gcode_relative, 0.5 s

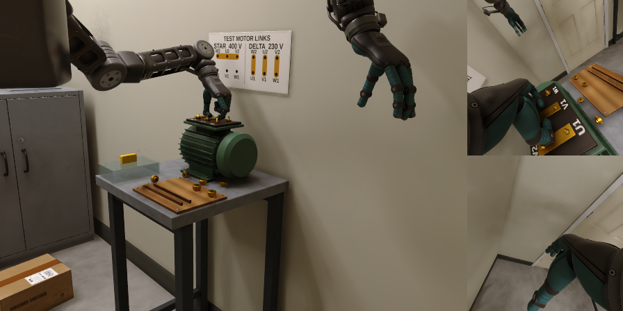R 629 -67 277, 3 3 -100, -7 -100 -3, 96, tips 15 -12 123, 21 106 124, 4 106 125, -13 107 122. L 542 499 163, -4 0 -100, -24 97 1, 16, tips 17 -25 107, 17 -69 108, 6 -44 67, -10 -41 60. Base. Camera 31 -580 370, 46 85 -26, 88 -47 2

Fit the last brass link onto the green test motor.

T2 G91 G1 X-9.3 Y-2.1 Z25.1 A-0.4 B0.3 C1.5 S16.3
T2 M100 (middle) 0.0 -0.2 4.4
T2 M100 (ring) 0.1 -0.1 4.0
